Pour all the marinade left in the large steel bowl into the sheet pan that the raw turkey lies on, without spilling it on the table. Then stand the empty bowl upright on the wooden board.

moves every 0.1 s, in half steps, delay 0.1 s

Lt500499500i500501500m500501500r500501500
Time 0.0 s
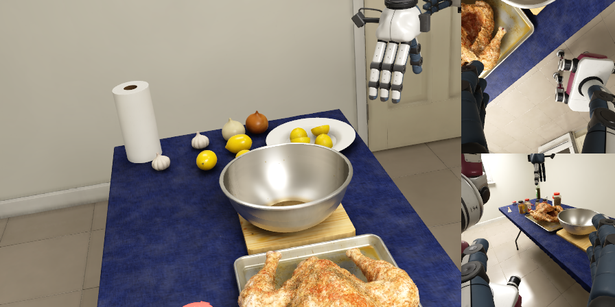C527 R637617668457507410410500543126t500425645i523574647m500574647r477574647e735585713 L571613537500600500561500580126t500576645i523426647m500426647r477426647e641539571

L496510513t500491500i500509500m500509500r500509500
L489524532499502502500t500488500i500512500m500512500r500512500
L483540553497504503500t500489500i500511500m500511500r500511500
L477554571496508505500t500491500i500511500m500511500r500511500e499510518
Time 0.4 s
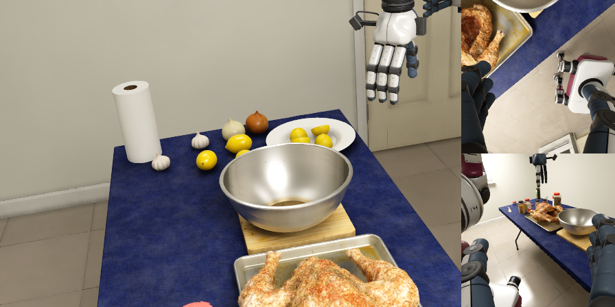C527 R636618668457507410410500543126t500425645i523574647m500574647r477574647e735585713 L569618543499600499562501579110t500565645i523437647m500437647r477437647e640541575

L474562576495514509500t500493500i500511500m500511500r500511500e503502505
L472566575494520515500t500494500i500511500m500511500r500511500e502500501
L474568567493524519500t500494500i500511500m500511500r500511500e502500501
L476566562490526520500t500493499i500504500m500504500r500504500e499502502
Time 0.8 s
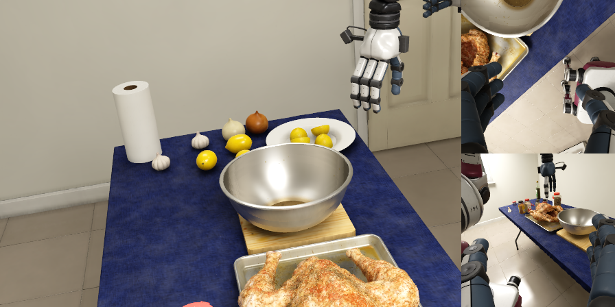C527 R637617668457507410410500543126t500425645i523574647m500574647r477574647e735585713 L563632558490599495571511570090t500558646i523450647m500450647r477450647e640542576

L479560550490528520500t500492499i500504500m500504500r500504500e496500499
L482554541490530520500t500491500e495502503
L484550533491530522500t500499500i500503500m500503500r500503500
L486548527489528522500t500492501i500508500m500508500r500508500
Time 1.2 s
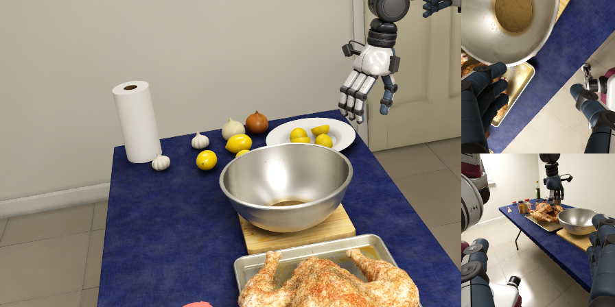C527 R637617668457507410410500543126t500425645i523574647m500574647r477574647e735585713 L559643567474596491581527552079t500550645i523454647m500454647r477454647e639543577

L486546521489528522500t500499500i500500499m500500499r500500499
L487542515490528520500t500491500i500504500m500504500r500504500
L488540511490528520500t500499499i500497500m500497500r500497500
L491538508490528520500
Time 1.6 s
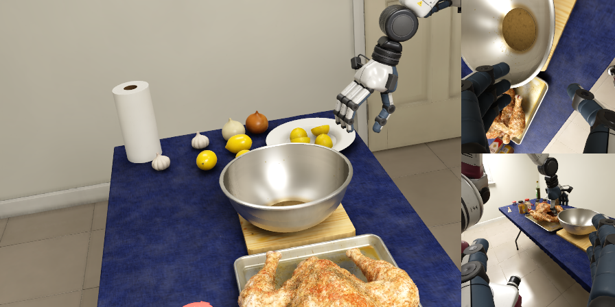C527 R637617668457507410410500543126t500425645i523574647m500574647r477574647e735585713 L555652571458590490584543533071t500545646i523457647m500457647r477457647e637545579

L492538506490530520500
L491536504490530520500
L491532502491524518500
L494524500494518515500
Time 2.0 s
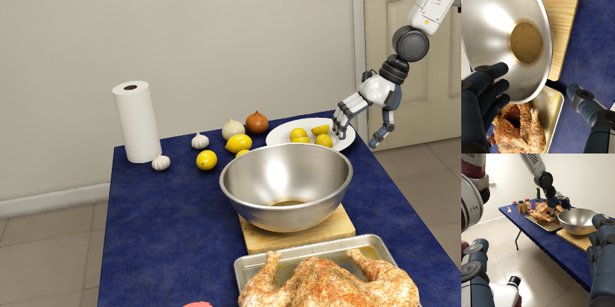C527 R636617668457507410410500543126t500425645i523574647m500574647r477574647e735585713 L553660572445583494582556512074t500547645i523455647m500455647r477455647e631546578

L498514501495512509500
hold
hold
L498502499t500499500i500501500m500501500r500501500
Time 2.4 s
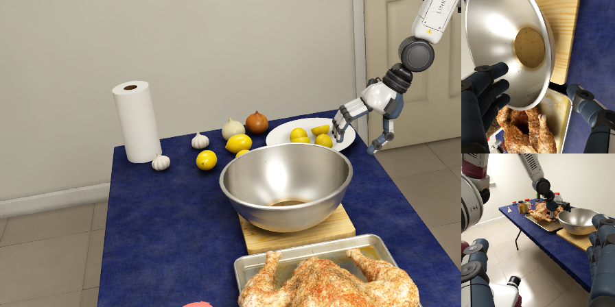C527 R637617668457507410410500543126t500425645i523574647m500574647r477574647e735585713 L553662572441581495580559507074t500547645i523455647m500455647r477455647e629547578

L492518498t500491500i500509500m500509500r500509500
L489536495t500488500i500512500m500512500r500512500
L483554493t500488500i500512500m500512500r500512500
L481562494t500488500i500512500m500512500r500512500
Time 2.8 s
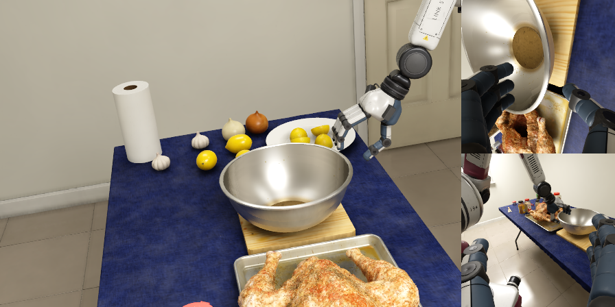C527 R637618669457507410410500543126t500425645i523574647m500574647r477574647e735585713 L551668571441581495580559507055t500538645i523465647m500465647r477465647e621551578

L480564496t500488500i500511500m500511500r500511500e432542497
L480564498t500497500i500502500m500502500r500502500e436546498
L478562498t500489498i500506499m500506499r500506499e442546500
L480560498t500494500i500507500m500507500r500507500e448548501
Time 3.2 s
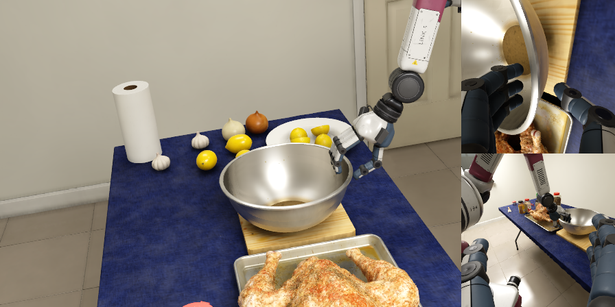C527 R637618668457507410410500543126t500425645i523574647m500574647r477574647e735585713 L546682571441581495580559507039t500529645i523473647m500473647r477473647e608560578

L480552498t500488500i500512500m500512500r500512500e456546502
L482544499t500496500i500505500m500505500r500505500e465542505
L484532499t500496500i500505500m500505500r500505500
L488522499t500495500i500505500m500505500r500505500
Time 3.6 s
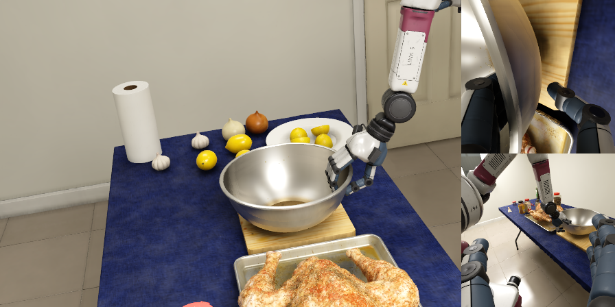C527 R636618669457507410410501543126t500425645i523574647m500574647r477574647e735585713 L542691570441581495580559507022t500521645i523482647m500482647r477482647e601569579

L492510498
L498504499t500496500i500505500m500505500r500505500
Lt500495500i500505500m500505500r500505500
Li500502500m500505500r500501500
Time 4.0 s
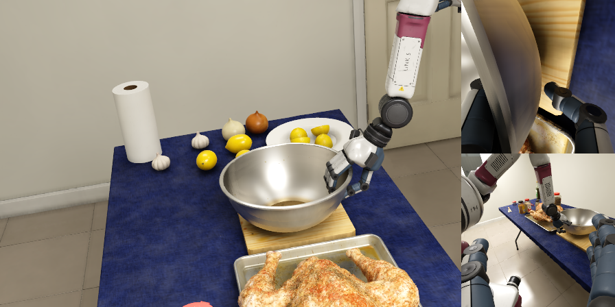C527 R637617669457507410410500543126t500425645i523574647m500574647r477574647e735585713 L541693570441581495580559507011t500516645i523487647m500487647r477487647e599570579

Lt500496500i500499500m500506500
Lt500495500i500499500m500506500
Lm500506500
Lt500495501m500501500
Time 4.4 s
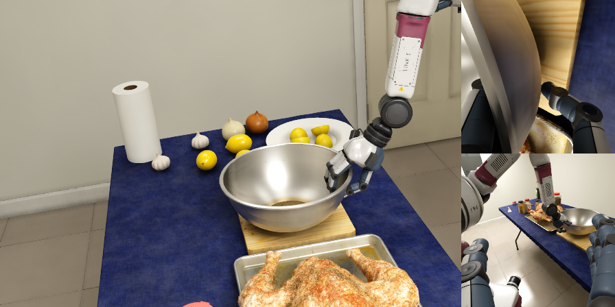C527 R637618669457507410410500543126t500425645i523574647m500574647r477574647e735585713 L541693570441581495580559507001t500511645i523487647m500492647r477487647e599570579

Lt500495500m500500499
L500494500t500493497i500505498m500506497r500505498
L500480500t500486492i500509497m500512495r500509497
L503460505504496501500t500480488i500512495m500516493r500512495
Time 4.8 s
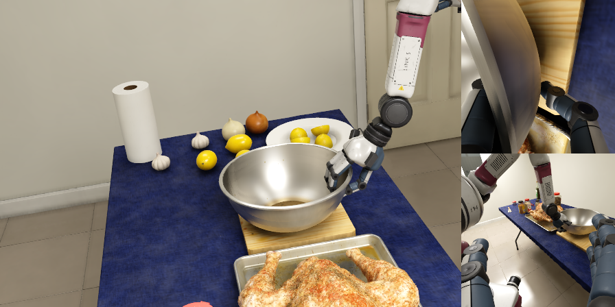C527 R636618669457507410410501543126t500425645i523574647m500574647r477574647e735585713 L541691570442581495581559507000t500510645i523490646m500493647r477490646e600569578

L506436514508490500500t500480488i500508497m500513494r500508497
L509430526515486498500t500478487i500504498m500510495r500504498
L512438531524482497500i500503499r500502500
L510456530529478494500
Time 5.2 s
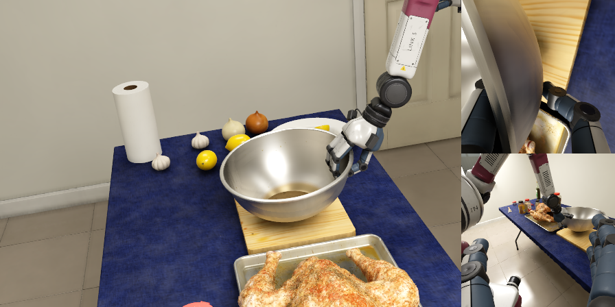C527 R637617669457507410410500543126t500425645i523574647m500574647r477574647e735585713 L543679575446584499582553521000t500511645i523492645m500496646r477493645e608558574

L507466527530478496500
L505468524530478498500
L503468520532478499500
L501472513529480500500
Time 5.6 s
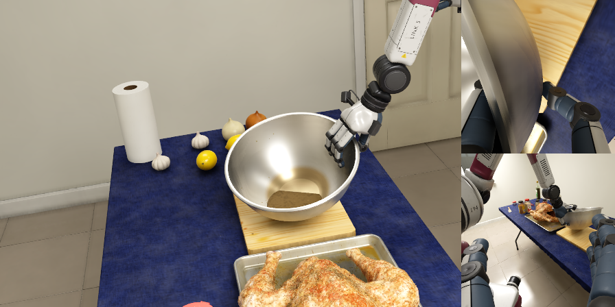C527 R636618669457507410410500543126t500425645i523574647m500574647r477574647e735585713 L545673580450586510579541545000t500511645i523491645m500496646r477494645e608552563

L500480506525484501500
L501486504516488503500t500477487i500506498
L501490502507494504500
L500494500500498506500
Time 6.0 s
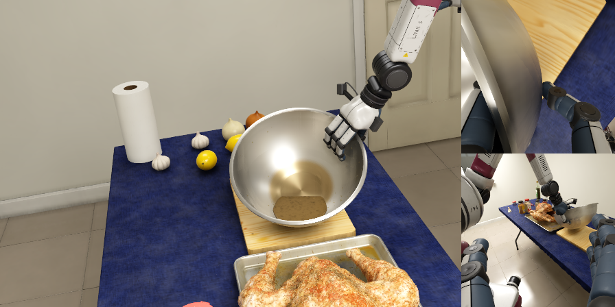C527 R636618668457507410410500543126t500425645i523574647m500574647r477574647e735585713 L544670581450585517575533557000t500511645i523490646m500496646r477495645e606550553

Lt500478487i500508497m500509496r500505497
L500498500496502507500
L502496501
Lr500503498
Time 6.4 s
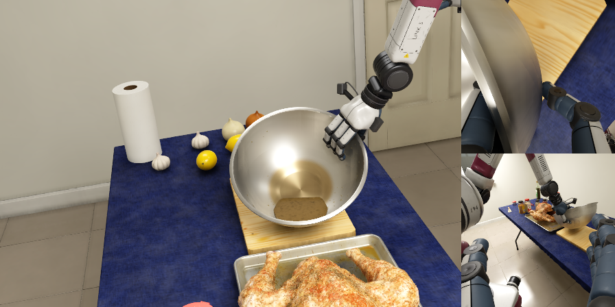C527 R636618668457507410410500543126t500425645i523574647m500574647r477574647e735585713 L544670581449584517575534557000t500511645i523490646m500496646r477496644e606551552

L502496501496500505500
Le495502494
Le488504476
L501496498e487506467
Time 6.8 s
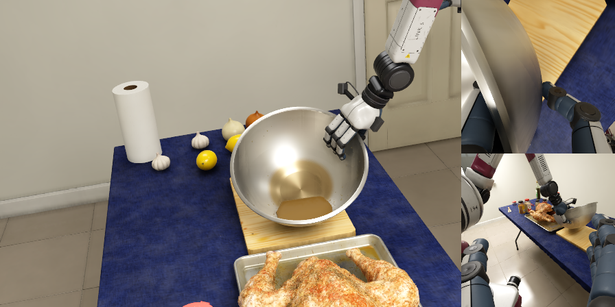C527 R636617669457507410410500543126t500425645i523574647m500574647r477574647e735584713 L544670582448584517575535557000t500511645i523490646m500496646r477496643e604551549

Le486508463
Le482510453
Le478516446
Le475522436
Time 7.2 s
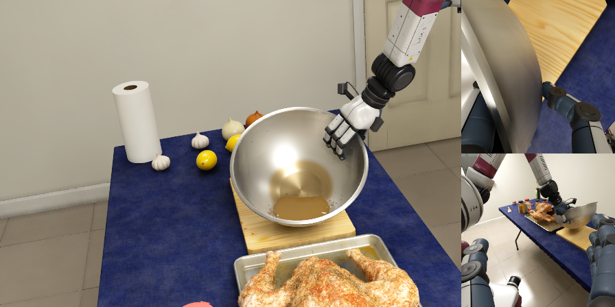C527 R636617669457507410410500543126t500425645i523574647m500574647r477574647e735585713 L544670581448584517575535557000t500511645i523490646m500496646r477496643e600553540

Le471532427
Le470540423
Le470550418
Le470560418
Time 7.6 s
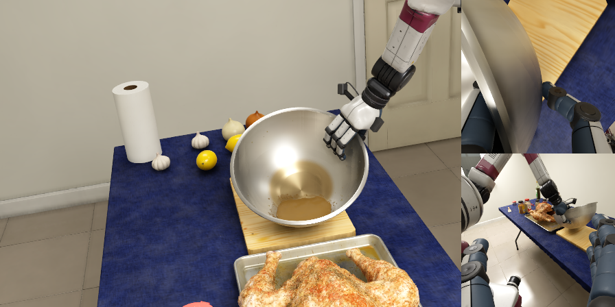C527 R636618669457507410410501543126t500425645i523574647m500574647r477574647e735585713 L544670581448584516575535557000t500511645i523490646m500496646r477496643e594561523

Le471566421
Le473572428
Lt500477487m500508497r500502500e475578435
Le479580444
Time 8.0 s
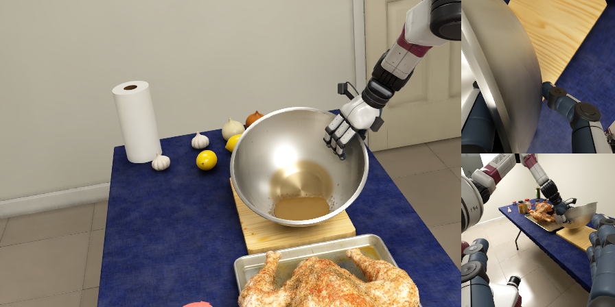C527 R636618668457507410410500543126t500425645i523574647m500574647r477574647e735585713 L545670581449584516575535557000t500511645i523490646m500496646r477496643e589577507

Le482580453
Le486574461
L502496501e489570468
Re502500501 Le492566477
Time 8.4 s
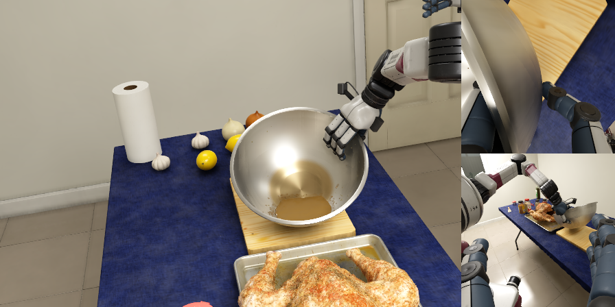C527 R636618668457507410410500543126t500425645i523574647m500574647r477574647e735585713 L545670581449584516575535557000t500511645i523490646m500496646r477496644e586593498

Le495558480
Le498550485
L500492500503496505500e500552479
L498488499513492504500
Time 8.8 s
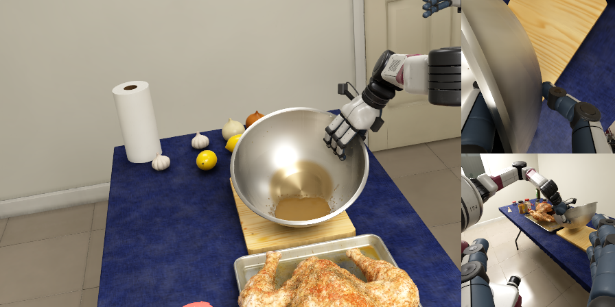C527 R637618669457507410410500543126t500425645i523574647m500574647r477574647e735585713 L545670582448584517574534558000t500511645i523490646m500496646r477496644e585602495

L493482490522488504500
L493468490530490505500t500477486i500506498r500503498
L497468482532492505500
L495474480530496505500i500509497r500501499
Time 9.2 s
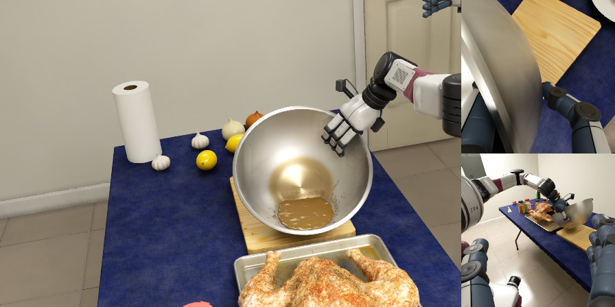C527 R637617669457507410410500543126t500425645i523574647m500574647r477574647e736585713 L543666579447579530569520569000t500511645i523488646m500495647r477497643e591610484

L493480479524498505500
L495482480519500506500
L497482480517500505500i500512495r500502499
L498482479517500505500
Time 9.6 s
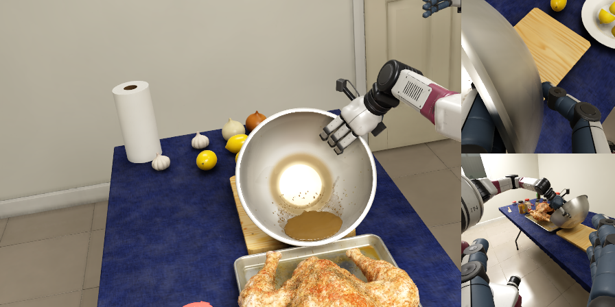C527 R636618669457507410410500543126t500425645i523574647m500574647r477574647e736585713 L542662575446572543569508572000t500510644i523487647m500495647r477497643e599617475

L498482479517500505500
L500480477515500504500
L500478477515500504500
L499480475515500504500
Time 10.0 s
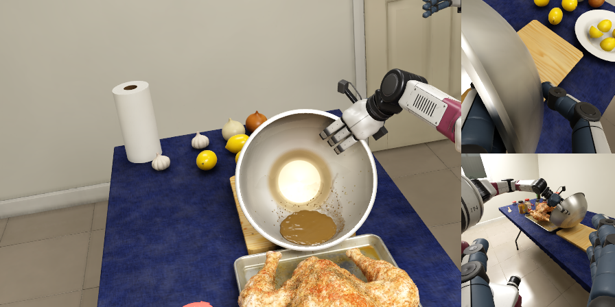C527 R636618669457507410410500543126t500425645i523574647m500574647r477574647e736585713 L541659571445565553568499573000t500510644i523486647m500495647r477498643e607623468

L498478472516500503500
L498476472518500503500
L500472471517500505500
L500472471515502504500e542520479
